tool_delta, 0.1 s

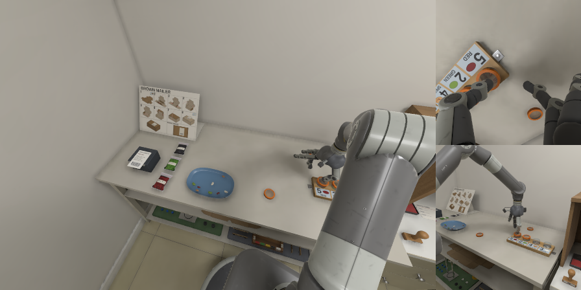R 516 697 461, -2 100 3, -50 -4 87, 62, tips 0 -44 175, 30 125 157, 0 42 178, -30 125 157. Base. Camera 764, 0 73 68, 100 0 0

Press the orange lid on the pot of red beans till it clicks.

R500500498496500500503t500498501i500500500m500500500r500500500 B500500500
